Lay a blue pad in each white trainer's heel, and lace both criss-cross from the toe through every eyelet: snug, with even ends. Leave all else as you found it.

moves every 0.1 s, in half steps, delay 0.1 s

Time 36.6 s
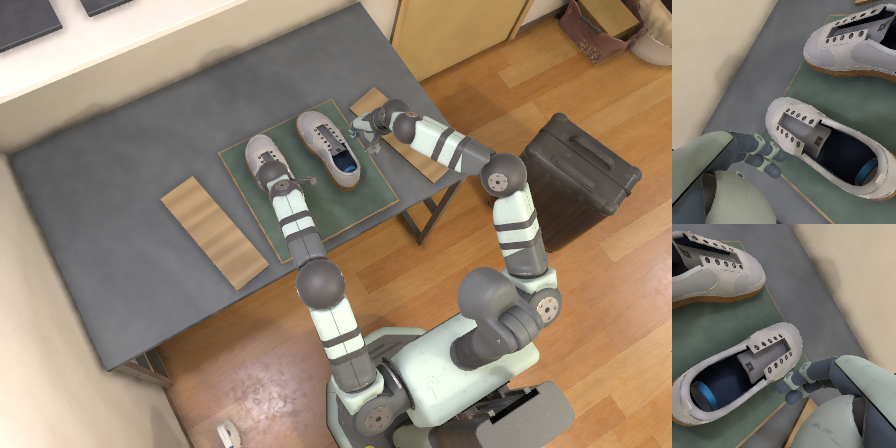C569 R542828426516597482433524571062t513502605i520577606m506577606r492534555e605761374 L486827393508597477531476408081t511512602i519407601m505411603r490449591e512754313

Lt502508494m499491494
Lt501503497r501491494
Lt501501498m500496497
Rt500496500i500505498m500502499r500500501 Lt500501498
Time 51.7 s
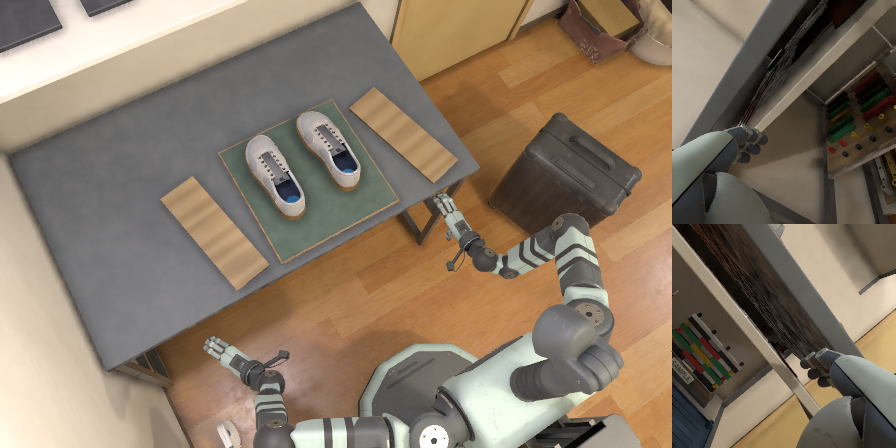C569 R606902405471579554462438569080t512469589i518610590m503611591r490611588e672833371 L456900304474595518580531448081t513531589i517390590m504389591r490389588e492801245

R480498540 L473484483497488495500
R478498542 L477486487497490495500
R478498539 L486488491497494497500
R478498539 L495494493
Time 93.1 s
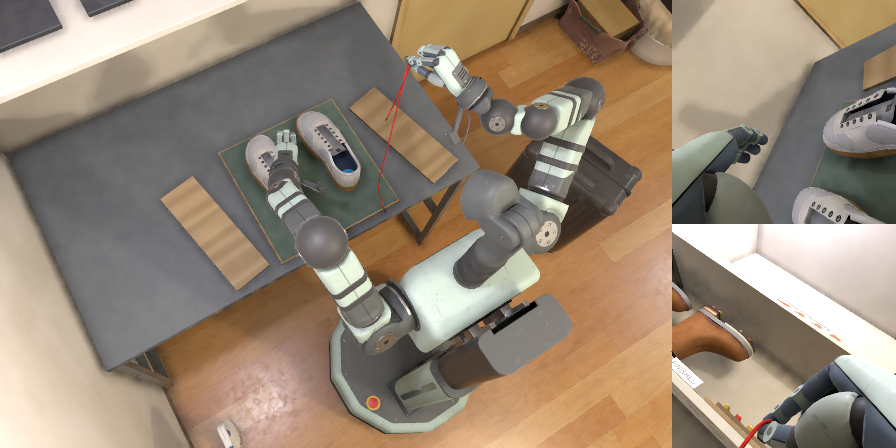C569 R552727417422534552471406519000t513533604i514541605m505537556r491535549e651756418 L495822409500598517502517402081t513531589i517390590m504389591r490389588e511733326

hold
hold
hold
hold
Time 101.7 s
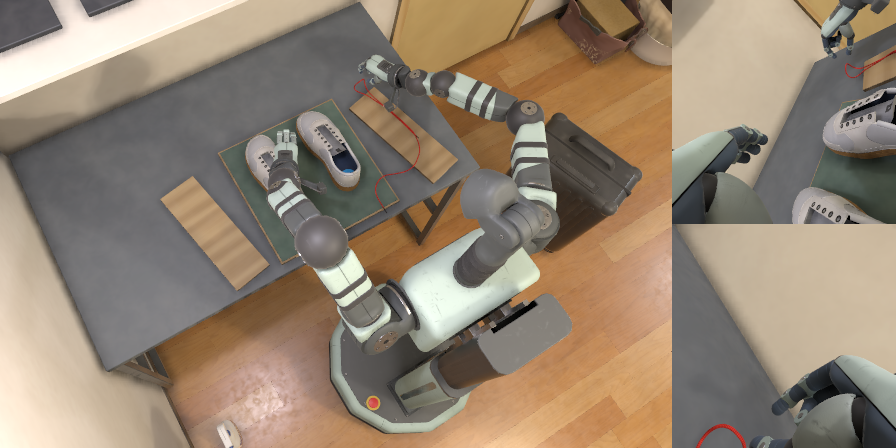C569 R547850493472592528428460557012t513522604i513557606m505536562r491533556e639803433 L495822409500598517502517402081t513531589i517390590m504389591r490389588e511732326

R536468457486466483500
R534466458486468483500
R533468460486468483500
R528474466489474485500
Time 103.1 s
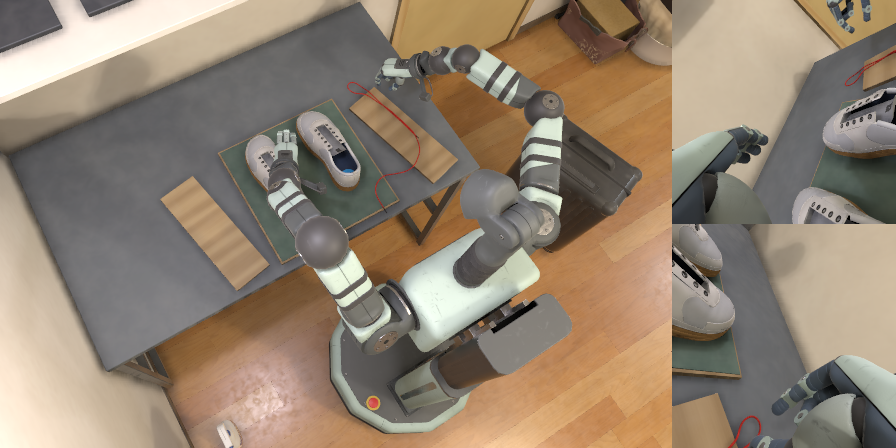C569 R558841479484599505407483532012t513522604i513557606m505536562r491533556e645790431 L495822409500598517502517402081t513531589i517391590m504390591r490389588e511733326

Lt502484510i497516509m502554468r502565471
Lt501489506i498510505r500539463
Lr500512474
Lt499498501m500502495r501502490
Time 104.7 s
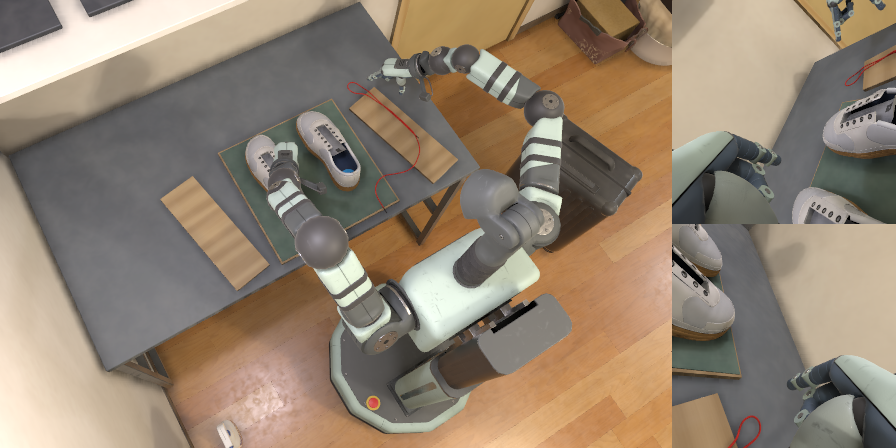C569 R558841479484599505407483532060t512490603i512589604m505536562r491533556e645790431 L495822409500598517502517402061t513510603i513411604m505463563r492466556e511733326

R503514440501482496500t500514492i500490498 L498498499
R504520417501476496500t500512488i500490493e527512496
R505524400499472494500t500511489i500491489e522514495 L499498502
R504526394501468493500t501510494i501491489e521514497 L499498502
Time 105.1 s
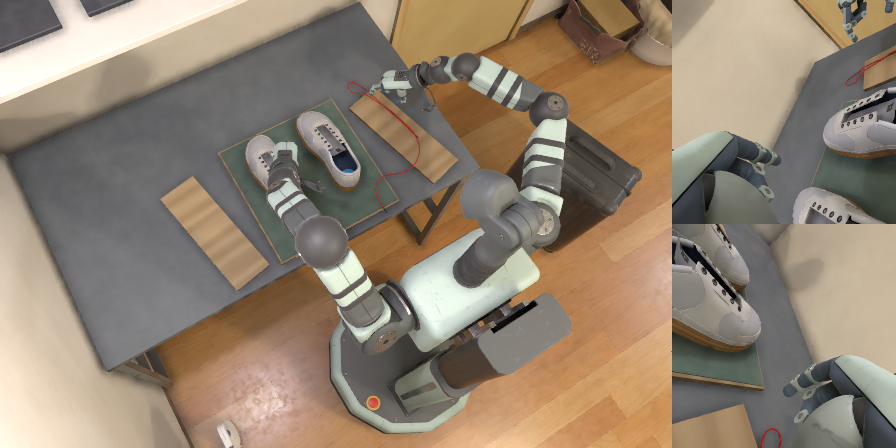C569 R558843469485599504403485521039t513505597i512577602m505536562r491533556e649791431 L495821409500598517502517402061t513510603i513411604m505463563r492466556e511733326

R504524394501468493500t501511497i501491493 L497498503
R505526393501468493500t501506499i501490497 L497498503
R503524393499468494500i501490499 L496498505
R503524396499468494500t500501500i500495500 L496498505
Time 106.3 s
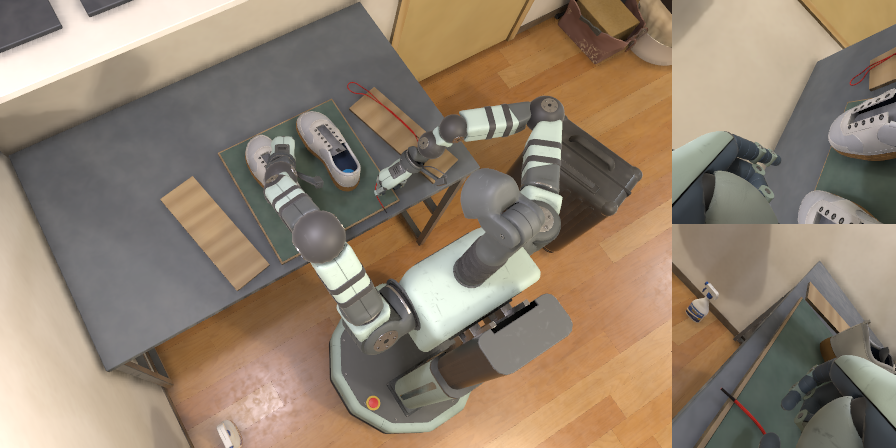C569 R560859407498600500409498458013t514521591i514557592m505536562r491533556e647796431 L493821412500598517502517402061t513510603i513411604m505463563r492466556e510733329

R502506476t500501500i500501500m500500501
R502500491500498500500r500500501
R501498498
hold
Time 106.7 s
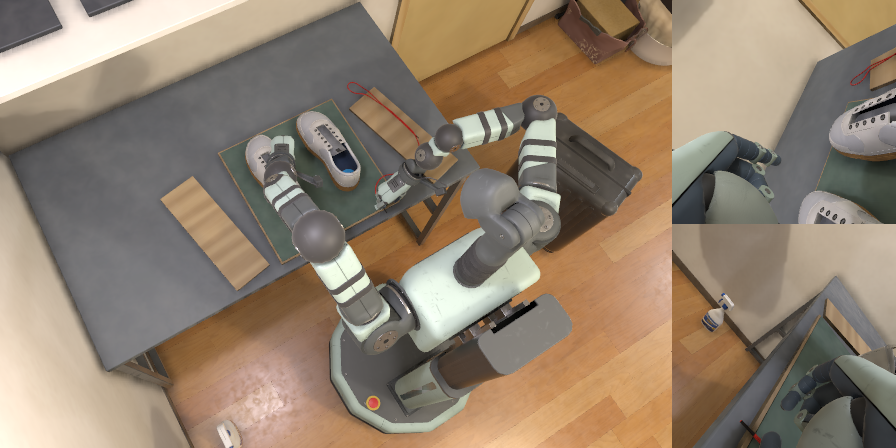C569 R561861398500600500413500450012t514522590i514557591m505536563r491534555e644796432 L493821413500598517502517402061t513510603i513411604m505463563r492466556e510733329

hold
hold
L501498496
hold
hold
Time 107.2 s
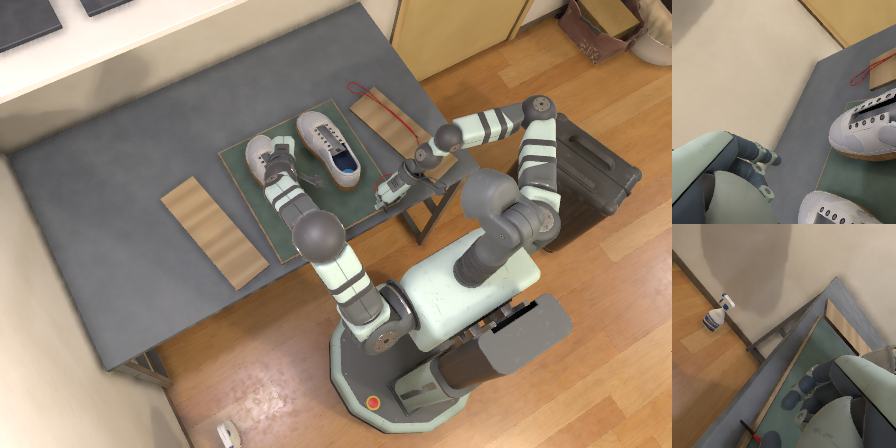C569 R561861398500600500414500450012t514522590i514557591m505536563r491534556e644796432 L493821412500598517502517402061t513510603i513411604m505463563r492466556e510733329

hold
R497514500500494500500t500503500i500497500
R494532501500490500500t500502500i500498500m500500499r500500499
R493544499500488500500t500501500i500499500r500499500
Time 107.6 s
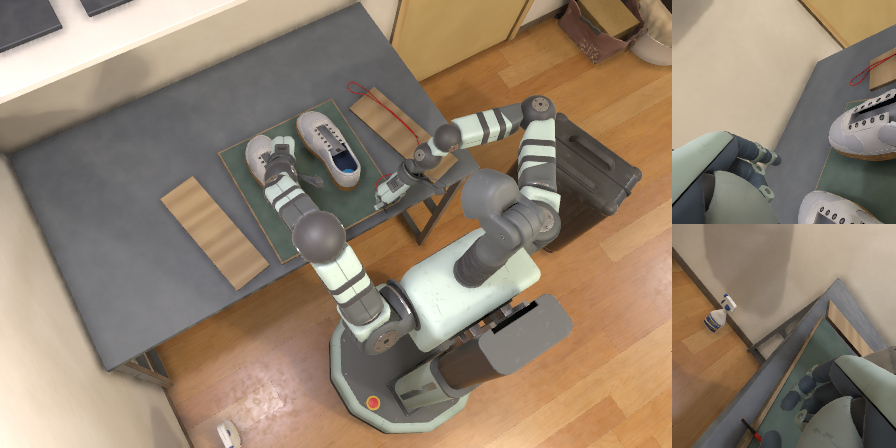C569 R560863398500600500415500447010t514523590i514556591m505536563r491534556e643796432 L493821412500598517502517402061t513510603i513411604m505463563r492466556e510733329

R493546499500488500500t500499500e480530502 L500500497
R496536499t500502499i500497499m500500499r500500499e483526502
R500526497t501500500i500499500m500500501r500501500e493520499
Rm500500501r500501500
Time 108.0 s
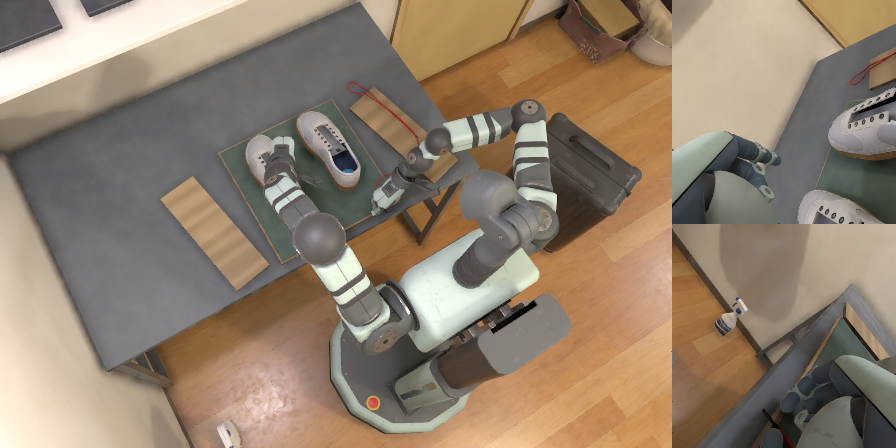C569 R559872399500600500419500442008t514524590i515554591m505536561r491534555e640802433 L493821412500598517502517402061t513510603i513411604m505463563r492466556e510734328

R501504498500500500500t500502500i500498500m500500499r500500499
Rt500500501i500500501m500501500r500499500
Rt500502499i501497499m500500499r500500499
Rt500501500i500499500m500500501r500500501
Rt500504500i500496500
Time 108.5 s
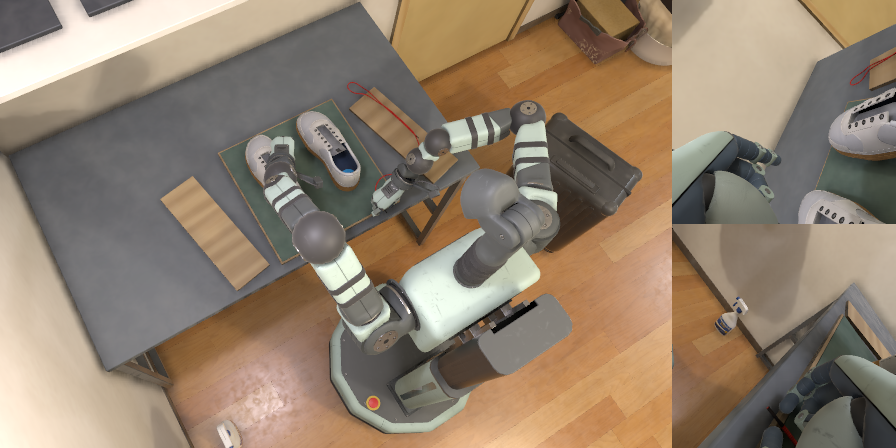C569 R559873399500600500419500442006t515525590i515552591m505536561r491534555e640803432 L493821412500598517502517402061t513510603i513411604m505463563r492466556e510733329

Ri500496501
hold
Rt500502500i501495500
Rt500503500i501495500
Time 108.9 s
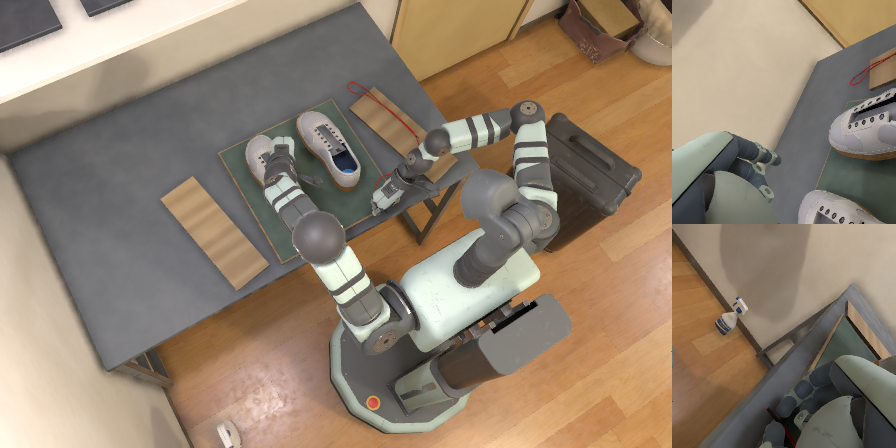C569 R559873399500600500419500442001t515528590i515549592m505536562r491534556e640803432 L493821412500598517502517402061t513510603i513411604m505463563r492466556e510733329

R501500498i501495500
Rt500503500i500496499
Rt500504500
Ri501496499
Rt500504500i501496499
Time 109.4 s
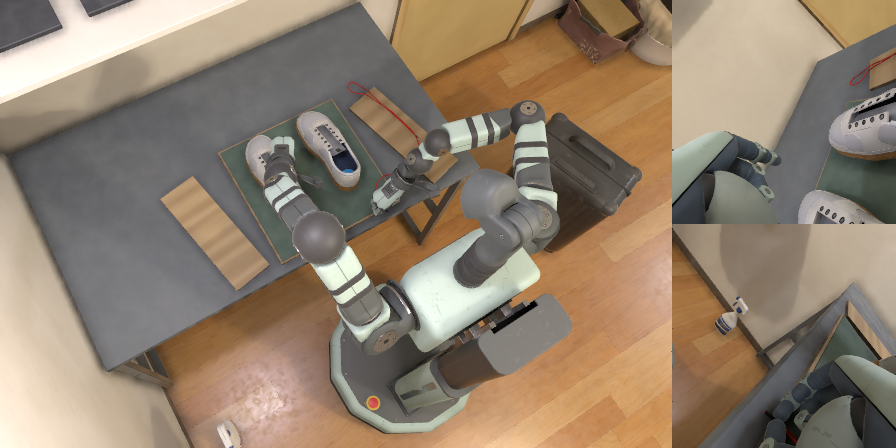C569 R559873399500600500419500442000t515531590i516544592m505536562r491534556e640803432 L493821412500598517502517402061t513510603i513411604m505463563r492466556e510733329

Rt500504500i501495499
Rt500502499i500498499
Rt500505498i500495497m500500499r500500499
Rt501507496i501493495m500500497r500500497
Rt501508496
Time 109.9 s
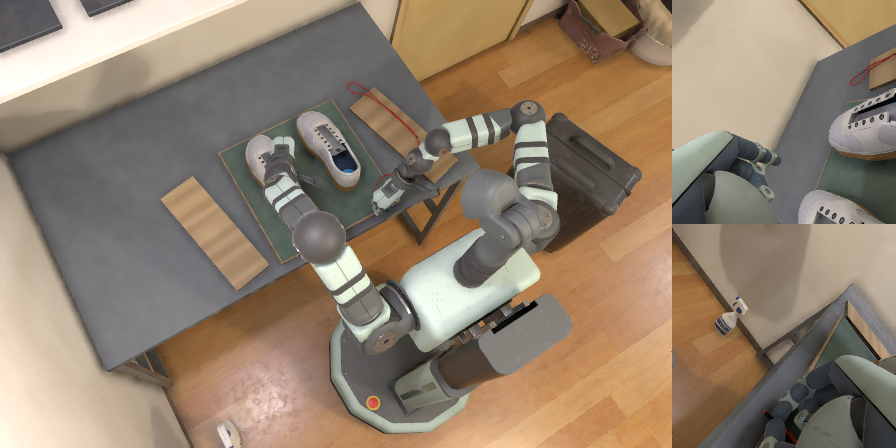C569 R559873399500600500419500442000t515532591i516543592m505536562r491534555e640802432 L493821412500598517502517402061t513510603i513411604m505463563r492466556e510733329

Rm500500497
Rm500500497r500500498
Rr500500498
Rm500500497r500500498
Rr500500498
R500498497m500500497r500500498 Lt500493502i500502501
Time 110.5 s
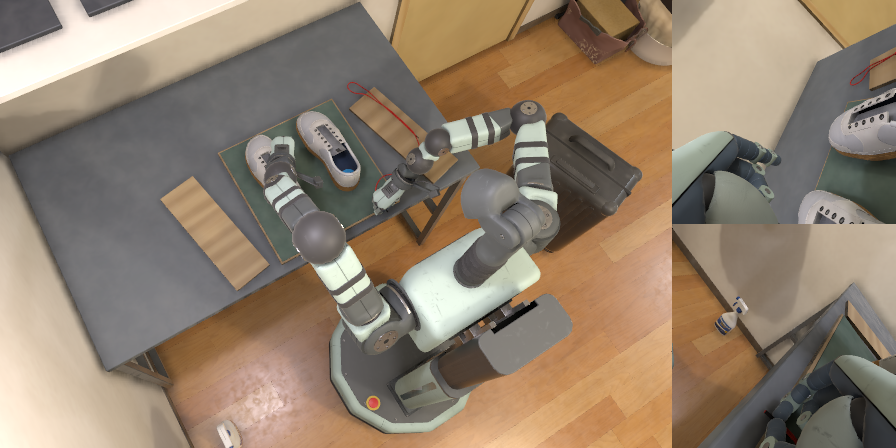C569 R559873399500600500419500442000t515532591i516543592m505536557r491534551e640802432 L493821412500598517502517402061t513510603i513411604m505463563r492466556e510733329

R500490497r500501498 L500498500501498498500t500490502i500505502
R500478497r500501498 L499496504504498495500t500487501i500508501
R500452500m500501499r500501498 L498494509506496489500t500488500i500510501
R500428500m500501499 L497492510507494485500t500490500i500510500
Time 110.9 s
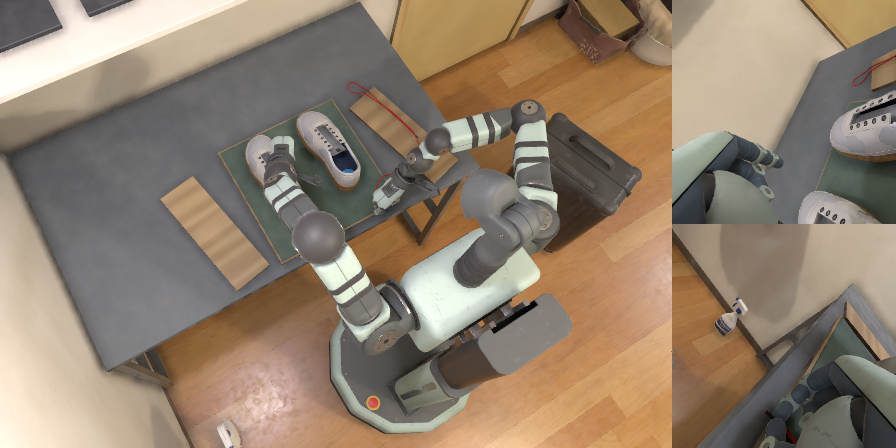C569 R559871398500600500419500442000t515532591i516543592m505536554r491535549e640801432 L493821413501598518503518402049t513501605i513416605m505463563r492466556e509734329

R498406499r500501499 L496490515510492482500t500491500i500510500
R499394502497502500500e513448497 L494490516512490479500t500490500i500510500
R494390513492508504500e516460493 L495490519513490477500t500489500i500511500
R488398527484516507500 L495490519512490476500t500490500i500511500
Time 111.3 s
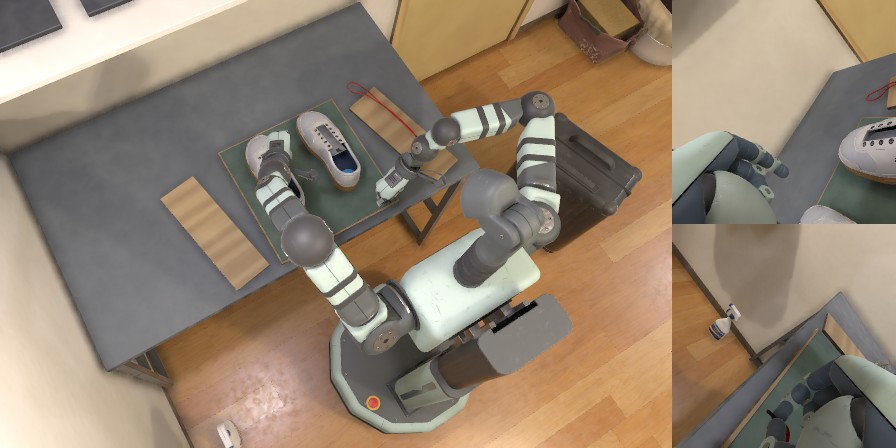C569 R559853399500600499418499442000t515532591i516543592m505537553r491536547e642791432 L492819416512596525511524403030t513489605i513429605m505463563r492466556e504736328

R482420540478522511500 L495488522513492477500t500492500i500511500
R479442547474524512500 L496492520513492477500t500501500i500504500
R479458550473526511500 L495490519513490477500t500496499i500506499m500500499r500500499
R479466550473526514500 L495490519512490476500t500499500i500502500r500501500
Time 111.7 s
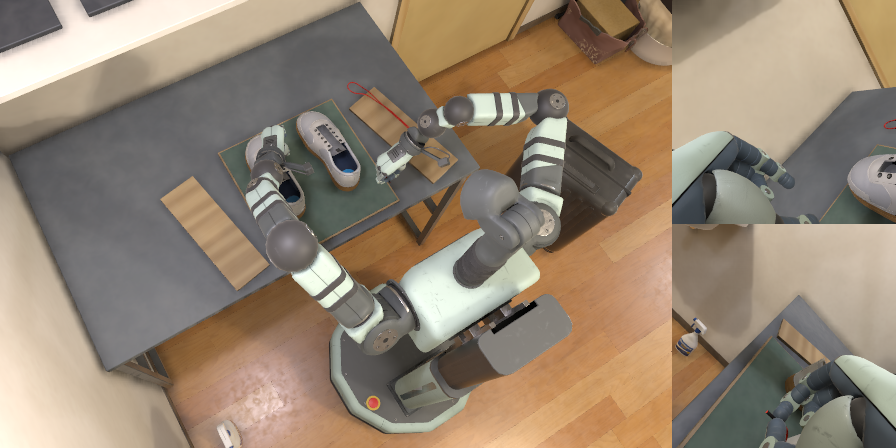C569 R555836406492599486412487455000t515532591i516543592m505537553r491536547e647788431 L492817421526590534521529407015t513480605i513441606m505463563r492466556e498741327

R480470546473526514500 L498490519512490476500t500496500i500505500r500501500
R479472547474526512500 L498490519513490477500t500498500i500502500r499500500
R479472547474526512500 L498490519513490477500t500493498i500507498m500500499r500499498
R479470547473528514500 L498490519513490477500t500498500i500501500m500500501r500499500
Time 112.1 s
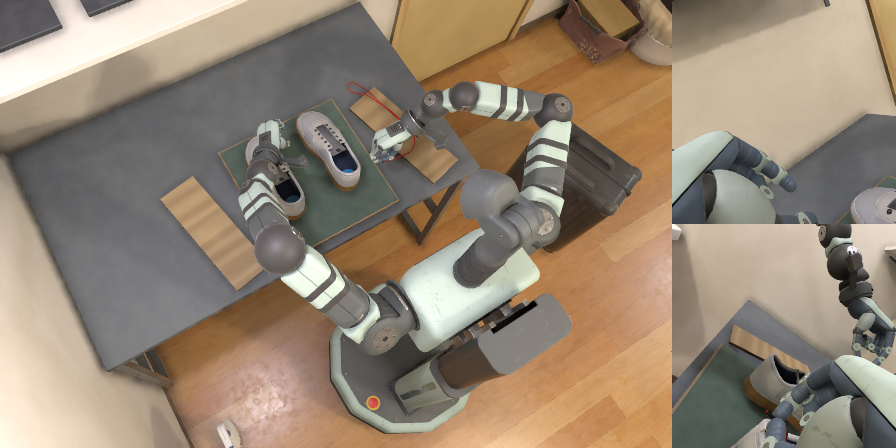C569 R550829416479593470407471476000t515532591i516543592m505537553r491536547e651791430 L491815426538581544534532411011t513478605i513444605m505463562r492467556e492745327

R480470546473526514500 L500492518512490476500t500497499i500503499m500500501
R480472546474526512500 L503490518513492477500t500495499i501506499m500500499r500500499
R481472544474526512500e502524501 L506492518513492477500t500501500i500499500m500500501r500500501
R480472543474528512500e500528497 L506492518513490477500t500498500i500502500m500500499r500500499
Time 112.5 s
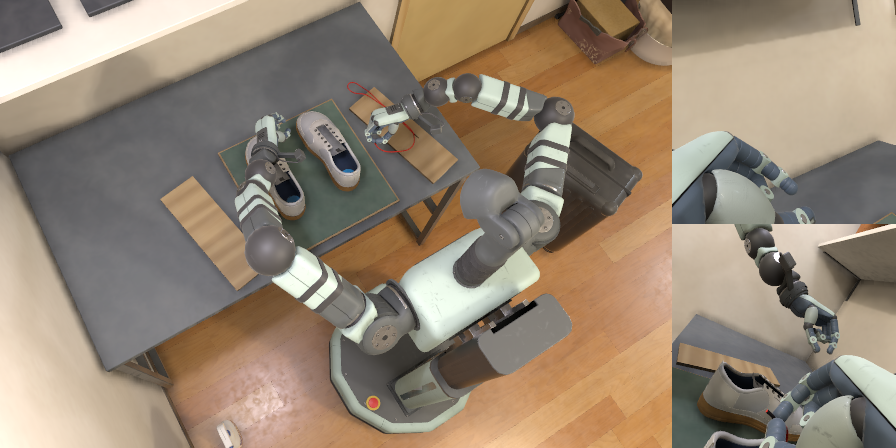C569 R545823426464583458408460501000t515532591i516543592m505537553r491536547e653795430 L491812431548570553545533417004t513473603i513449604m505463562r492466555e488750328

R481472542473528514500 L508490519512490476500t500504501i499495501m500500501r500500501
R481472539473526514500 L510490519512490476500i499497501
R482474537474526512500 L513490519513490477500
R481472536473526514500 L515492520513490477500
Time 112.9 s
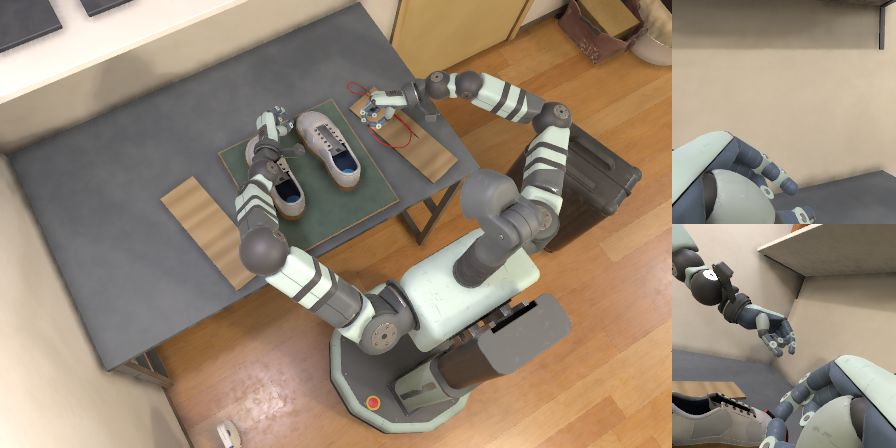C569 R541817435448570451415455526000t515532591i516543592m505537553r491536547e654800430 L493810435555556562556531423007t513474604i513447605m505463562r492466555e485754329

R481474536473526514500 L516492518513490477500
R481474536473528514500 L517490520512490476500
R482474532474528512500 L520490519512492476500
R481476529474526512500 L523490519513492477500
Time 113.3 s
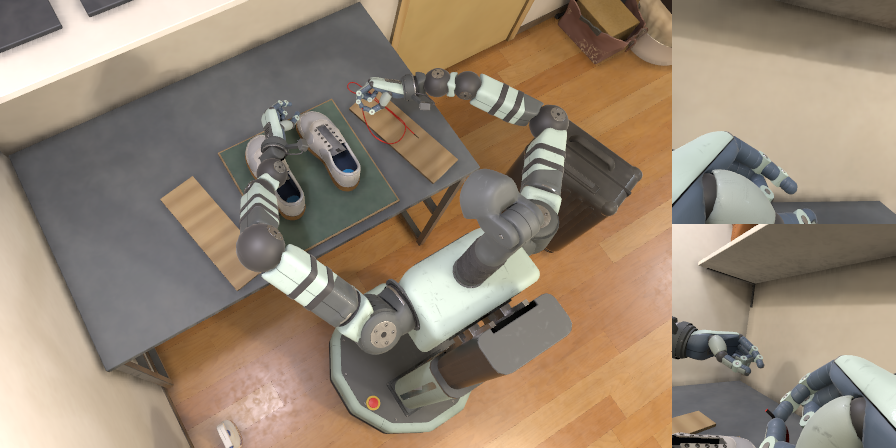C569 R536811443433555451426455550000t515532591i516543592m505537553r491536547e653803429 L496808440558541571566527430008t513476604i513446605m505463562r492466555e483758332

R481476529474526512500 L526490519513490477500
R481476529473526514500 L529492519513490477500
R483474527473526514500 L529492519513490477500
R482476524474526512500e483520502 L532492518512490476500
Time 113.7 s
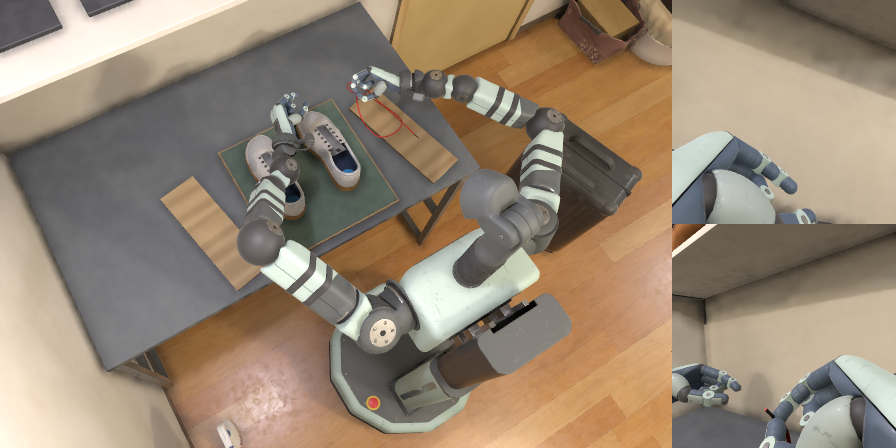C569 R532805450419539455442460571000t515532591i516543592m505537553r491536547e652806430 L502806445559524577574521437008t513476604i513446605m505463562r492466555e483762336

R481474523474528512500 L533490520512490476500
R481476523473528511500 L534490518513490477500
R482476524471526513500 L532490518513490477500
R482476524474526512500 L533490520513492477500
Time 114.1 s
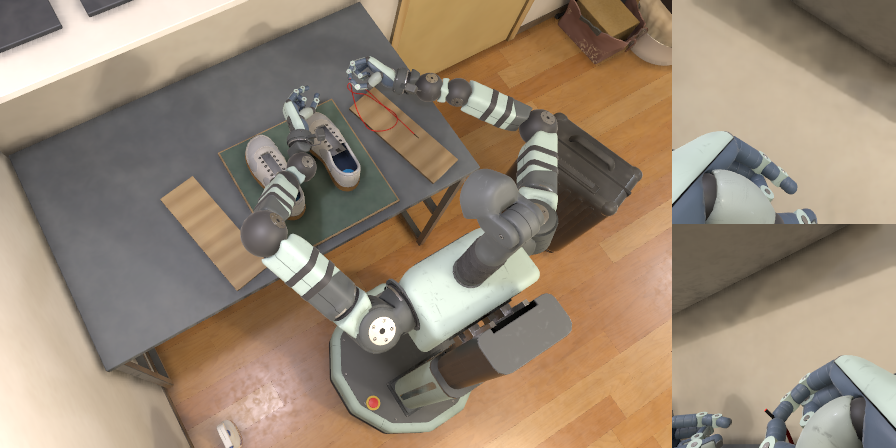C569 R528800456409523466460472587000t515532591i516543592m505537553r491536547e649809430 L508804449556508583582513444008t513476604i513446605m505463562r492466555e484766342

R482476524474528512500 L532490521512492479500
R481474520474526512500 L533490522512490479500
R481476520474526512500 L532490524510492482500
R483476520477524512500 L530492527507494485500
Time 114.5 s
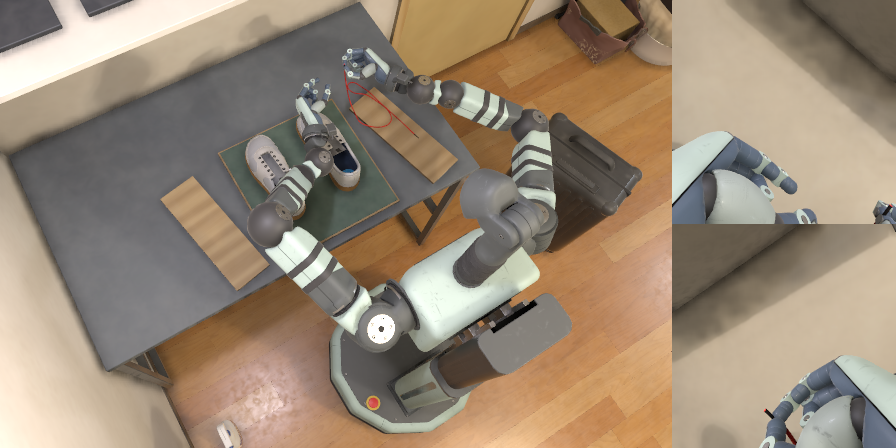C569 R524795462402509480479487597000t515532591i516543592m505537553r491536547e643810431 L514801454550492586586504450008t513476604i513446605m505463562r492466555e487771349

R487482515482518509500 L519492524
R491488508488512505500 L513496516
R496494502495508503500 L508496506
hold
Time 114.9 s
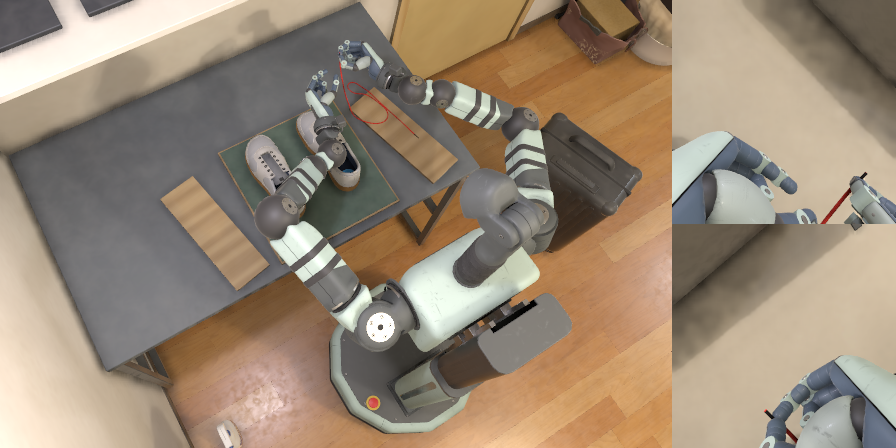C569 R521791466400501493493500600000t515532591i516543592m505537553r491536547e638810432 L519800459547486587588499452008t513476604i513446605m505463562r492466555e490774353

L500498497
hold
R500498497
hold
